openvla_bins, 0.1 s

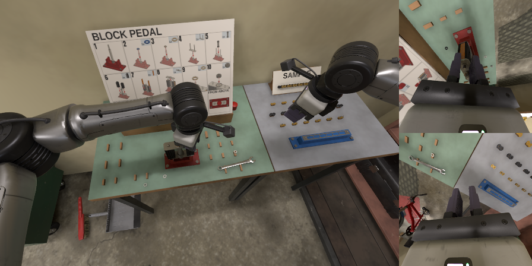R 267 -57 496, -13 39 91, 64 -66 38, 17. L -24 27 526, 0 50 87, -37 81 -46, 20. Base. Head -8 60. Camera 604, 0 -50 -87

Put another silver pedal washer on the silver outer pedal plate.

128 128 128 128 128 128 47 128 128 128 128 128 128 71 128 128 128 128 128
